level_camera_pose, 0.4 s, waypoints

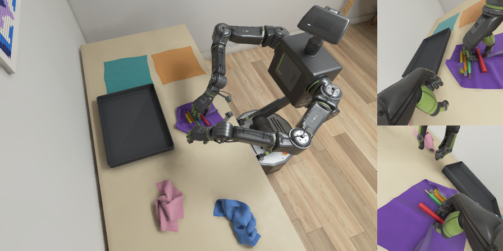R 79 1040 700, 1 100 0, -80 1 -60, 19, tips 15 30 124, 21 64 125, 4 64 125, -13 65 122, -27 65 109. L 58 964 513, 0 100 1, 86 1 -50, 39, tips 15 -20 124, 21 -74 126, 4 -74 125, -13 -74 122, -28 -77 109. Base. Camera 1835, 0 85 52, 100 0 0
R520760425501600500420501440019t500500500i500500500m500500500r500500500l500500500 L514741378500600501586501450039t500500500i500500500m500500500r500500500l500500500 B500500500

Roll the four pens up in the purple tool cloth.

R520758425501600500420501440020i500501500m499501500l500501500 Li500501500
